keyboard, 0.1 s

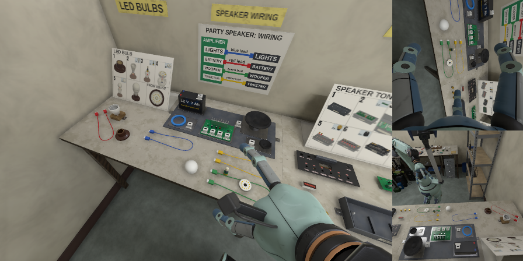R 108 297 107, -11 73 67, 79 -35 50, 142, tips 0 -82 147, 71 41 147, -71 41 147. Base. Head 36 48. Camera 597, 0 75 66, 100 0 0

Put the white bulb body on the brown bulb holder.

B 0 10 0.3
